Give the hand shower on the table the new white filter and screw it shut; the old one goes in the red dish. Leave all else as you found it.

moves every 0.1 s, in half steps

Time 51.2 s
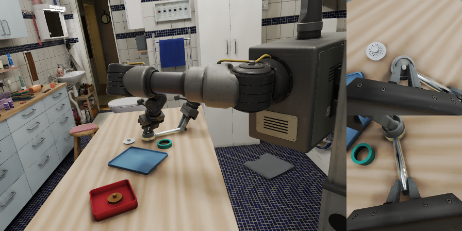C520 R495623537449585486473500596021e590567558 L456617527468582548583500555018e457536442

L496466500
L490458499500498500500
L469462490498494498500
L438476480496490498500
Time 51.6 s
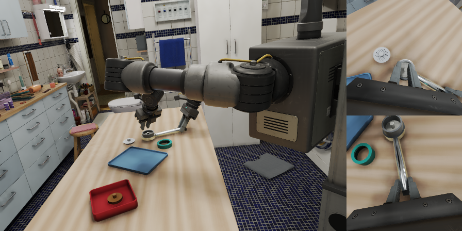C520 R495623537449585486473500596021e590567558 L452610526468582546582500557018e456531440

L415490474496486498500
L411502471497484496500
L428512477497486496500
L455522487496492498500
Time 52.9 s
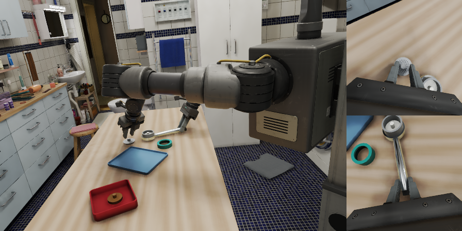C520 R495623537449585486473500596021e590567558 L434617522465585540575500566027e454535436

L497526506
L498526502
L500518500
hold
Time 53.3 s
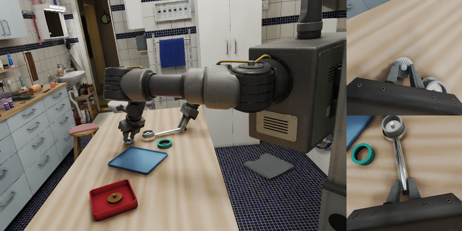C520 R495623537449585486473500596021e590567558 L433621522465585540575500566027e455538438

hold
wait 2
L500498500500500500485
hold
hold
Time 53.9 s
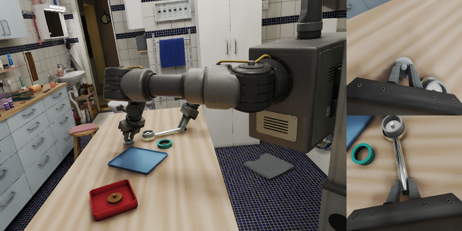C520 R495623537449585486473500596021e590567558 L433621522465585540575500566015e455538437

hold
L500498500
L500484500
L502466500500500500496
L506444501500500498500
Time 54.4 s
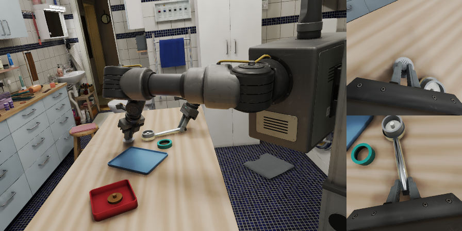C520 R495623537449585486473500596021e590567558 L433618522465585540575500566014e455536437

L516434504500502496500
L545444511503508490500
L580466518506514485500
L596488522506516481500
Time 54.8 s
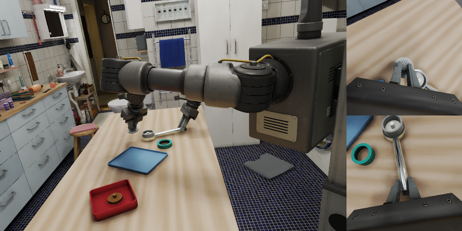C520 R495623537449585486473500596021e590567558 L442608524472586543578494562014e454530436

L594500521506516481500
L569516516504512484500
L539522509503506490500
L518516504e500506500
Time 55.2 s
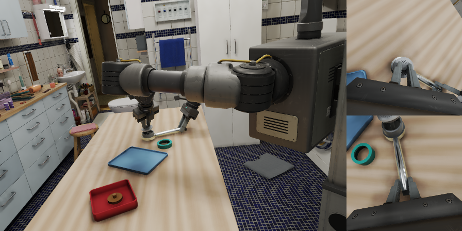C520 R495623537449585486473500596021e590567558 L456610528485586548582484555014e454533436

hold
hold
hold
L500504500
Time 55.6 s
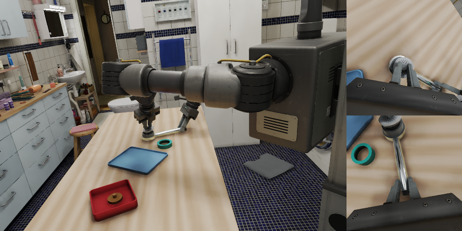C520 R495623537449585486473500596021e590567558 L457610528485586549582483555014e454533436

L498508500498502500500
L498510498
L498508498
L496506498
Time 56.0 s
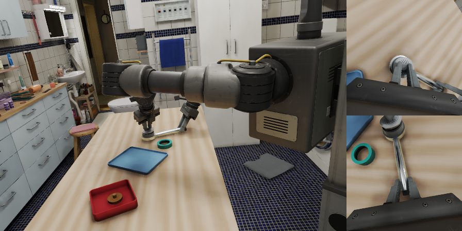C520 R495623537449585486473500596021e590567558 L457612527486587548582483554014e454534437

L494502499
L494500499
L494500497500500502500
L496502498499500508500
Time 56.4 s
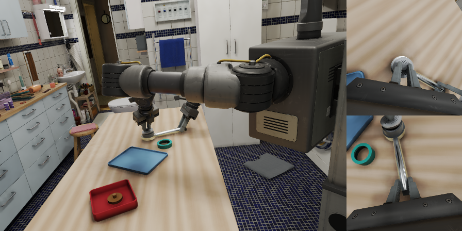C520 R495623537449585486473500596021e590567558 L456613527485587548582484554014e454534436

L500502500496500516500
L502502500496500520500
L502504500496500520500
L502506500496500516500
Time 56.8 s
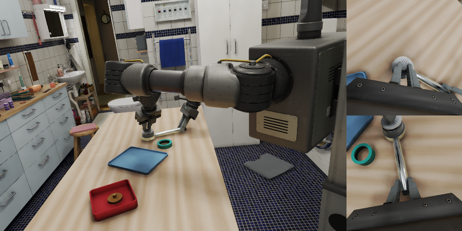C520 R495623537449585486473500596021e590567558 L456613527475585546584495555014e456533440

L502504500497500512500
L500502500
hold
hold
L500500500500500500536
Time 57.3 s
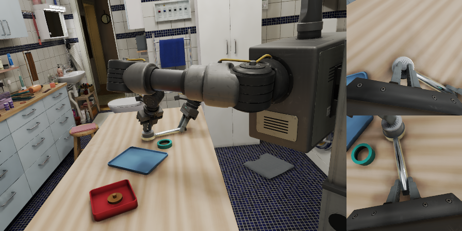C520 R495623537449585486473500596021e590567558 L456614527471585544584500555014e457533442

hold
hold
hold
hold
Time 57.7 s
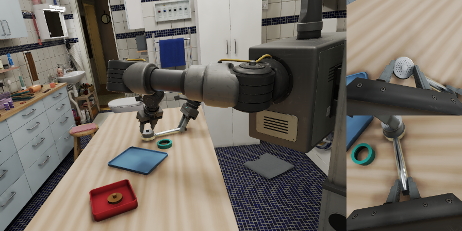C520 R495623537449585486473500596021e590567558 L456614527471585544584500555050e457533442

hold
L500492500
L500476500
L505462493496496498500
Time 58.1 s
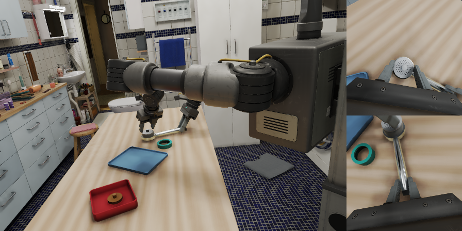C520 R495623537449585486473500596021e590567558 L456612527471585544584500555050e457532442

L514456484493490493500
L523468473488482486500
L530484465484478482500
L535498460480474479500
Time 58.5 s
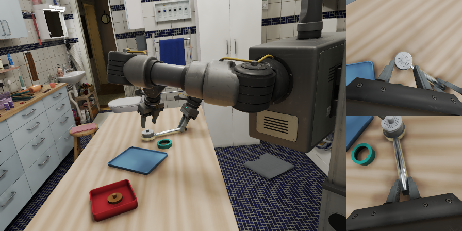C520 R495623537449585486473500596021e590567558 L460606522474590535577498563050e459526443

L535502458481474478500
L537502458481474478500e512482516
L537502458481474478500e514474516
L537500458478474479500e514470514
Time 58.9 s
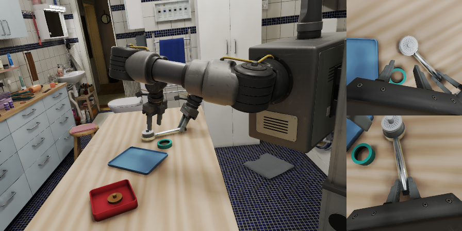C520 R495623537449585486473500596021e590567558 L468606514484597519564496577050e461523446

L537502458478474479500e513474512
L537510458480474479500e511480509
L535522460482476480500e507490507
L526534471486482484500e503504506
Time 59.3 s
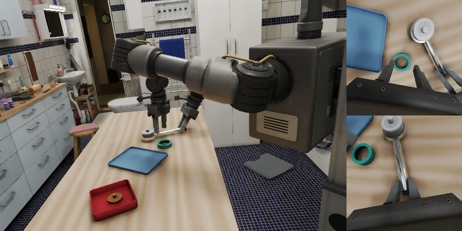C520 R495623537449585486473500596021e590567558 L475608506496600503549499587050e463519448

L514540486
L505534495497496496500
L502518498
L500504500500500500500
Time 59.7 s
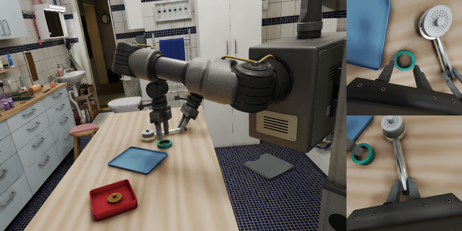C520 R495623537449585486472500596021e590567558 L477615504500600500544500590050e463522449

hold
L500500500
L500502500500500500533
L500508500
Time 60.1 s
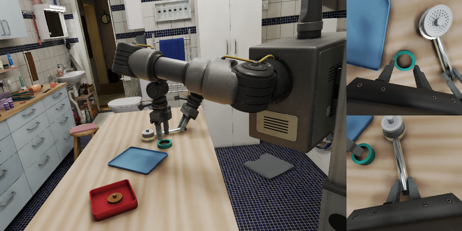C520 R495623537449585486473500596021e590567558 L477615504500600500545500589050e463522449

L500512500
L500516500
L500518500
L500522500
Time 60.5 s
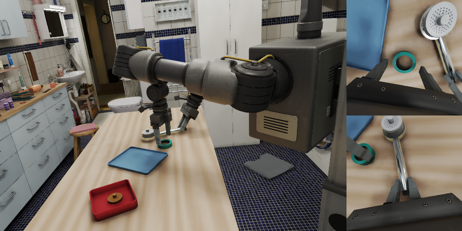C520 R495623537449585486473500596021e590567558 L477618504500600500545500589083e463524450

L500528500
L500532500
L500530500
L500518500
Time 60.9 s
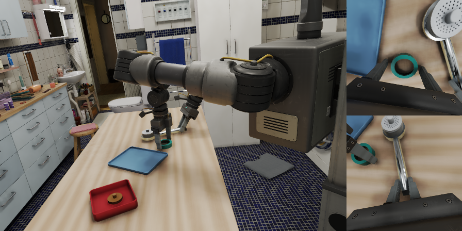C520 R495623537449585486473500596021e590567558 L477624504500600500545500589083e463528451

hold
hold
L500498500502500500478
hold
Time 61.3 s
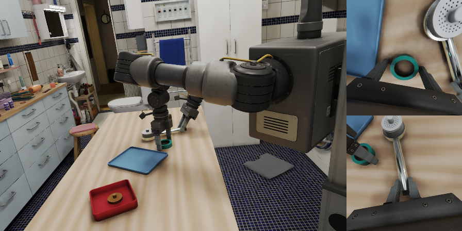C520 R495623537449585486473500596021e590567558 L477625504500600500545500589083e462529451

hold
hold
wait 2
L502498500
L502482500500500500490
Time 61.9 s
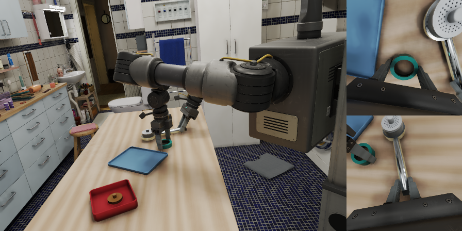C520 R495623537449585486473500596021e590567558 L477624504500600500545500589067e462529450

L500460500
L498434500
L496420503498498502500
L479426528497488510500e528444521
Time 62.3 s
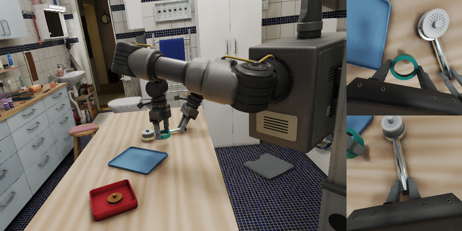C520 R495623537449585486473500596021e590567558 L476611505499600500543500590067e463522449

L461446556498478518500e552446553
L445470574497470524500e568466573
L442488580499468524500
L441504575499468524500
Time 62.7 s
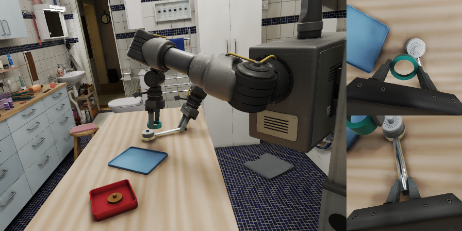C520 R495623537449585486473500596021e590567558 L465605519485599497523507597067e475515462

L445516568499470524500
L462530546500480518500
L481536524501490510500
L493528507
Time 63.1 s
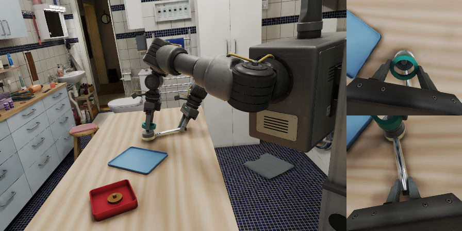C520 R495623538449585486473500596021e590567558 L459611527475597493510509599067e486524474

hold
hold
hold
L500500500
L498504500
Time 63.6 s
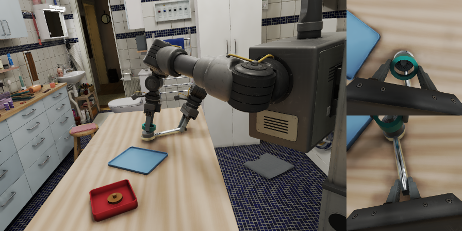C520 R495623537449585486473500596021e590567558 L458612527475597494510509599067e486525474

L498510498498500500500
L498514498
L500514498
L498510498
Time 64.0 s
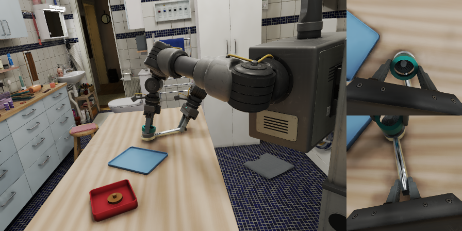C520 R495623537449585486473500596021e590567558 L458614527475597493510510599067e486527475

L494504497
L492500499
L492500499
L494502499502500496500
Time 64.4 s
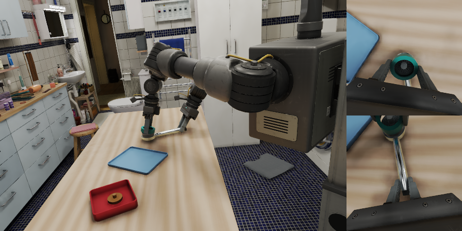C520 R495623537449585486473500596021e590567558 L457615527476597493510510599067e486528475

L496502498503500490500
L496504498504500484500
L496504498507500479500
L496506500507500477500
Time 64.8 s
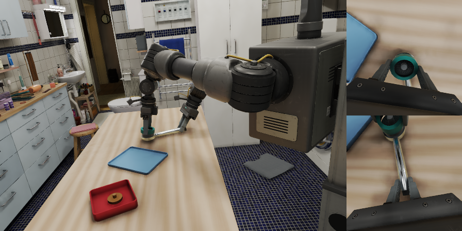C520 R495623537449585486473500596021e590567558 L456616527486599496511505599067e482528472

L498508500507500477500
L498508500504500482500
L500510500
L500508500
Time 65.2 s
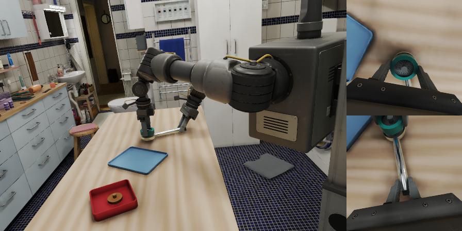C520 R495623537449585486473500596022e590567558 L456617527499600499512501599067e480531471

hold
hold
hold
L498502498500502500500
L498502500500514500500
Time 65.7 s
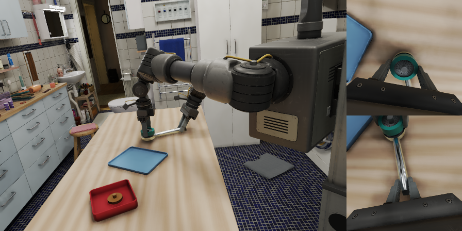C520 R495623537449585486473500596021e590567558 L456617527499600500513500599067e480531471

L498502500500534500500
L500502500498562502500
L500502500498586502500e498498500
L500502500498600500500
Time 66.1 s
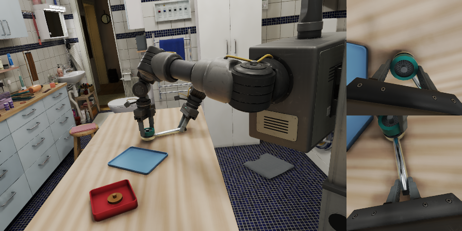C520 R495623537449585486473500596021e590567558 L457618527499600500557501582067e480530471

L500502500498602500500e498500500
L498502500498604500500e500504502
L500502500498604502500
L498502500498604502500e498500500
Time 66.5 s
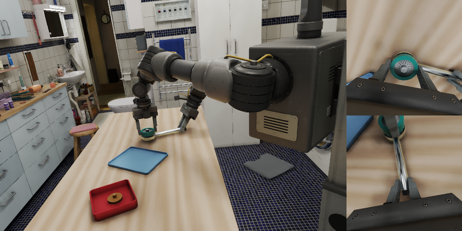C520 R495623537449585486473500596021e590567558 L457618527499600500597501524067e480529471

L498502500498602502500e502504502
L498502500498602502500e502508502
L498502500498604502500
L498502498498604502500e498504500
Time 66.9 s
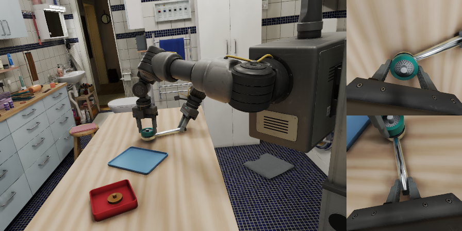C520 R495623537449585486473500596021e590567558 L457618527499600500589501454067e481530471

L496502498498602502500
L496502500498602502500
L496502500500596502500
L496502500500564502500
